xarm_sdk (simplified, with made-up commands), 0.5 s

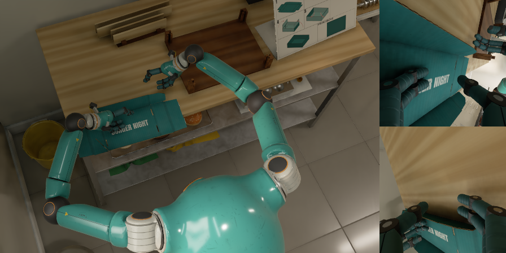R 649 -15 58, 18 61 -77, -21 -74 -64, 49, tips 0 -34 146, 12 33 147, -12 33 147. L 546 140 40, 11 -77 -63, 7 -63 78, 48, tips 0 34 146, 12 -32 147, -12 -31 147. Base. Camera -224 311 1642, 37 -22 -90, -39 -92 7
right.set_servo_cartesian([649.2, -15.1, 57.8, -140.4, -0.4, -16.0])
right.set_gripper_position(333)
right.move_thumb(0.0, -33.6, 145.6)
right.move_index(11.5, 33.0, 146.5)
right.move_middle(-11.5, 32.9, 146.8)
left.set_servo_cartesian([545.6, 139.8, 39.8, 129.1, -0.9, 7.4])
left.set_gripper_position(325)
left.move_thumb(0.0, 33.9, 145.6)
left.move_index(11.5, -31.8, 146.6)
left.move_middle(-11.5, -31.2, 146.6)
base.move(0.0, 0.0, 0.0)

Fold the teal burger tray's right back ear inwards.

right.set_servo_cartesian([648.7, -12.6, 39.8, -140.4, -0.4, -16.0])
right.set_gripper_position(332)
right.move_thumb(0.0, -33.9, 145.6)
right.move_index(11.5, 32.6, 146.8)
right.move_middle(-11.5, 32.6, 147.0)
left.set_servo_cartesian([545.5, 140.2, 34.8, 128.7, -0.6, 7.4])
left.set_gripper_position(382)
left.move_thumb(0.0, 34.1, 145.6)
left.move_index(11.5, -39.4, 147.4)
left.move_middle(-11.5, -40.3, 146.7)
base.move(-0.1, 0.1, 0.0)
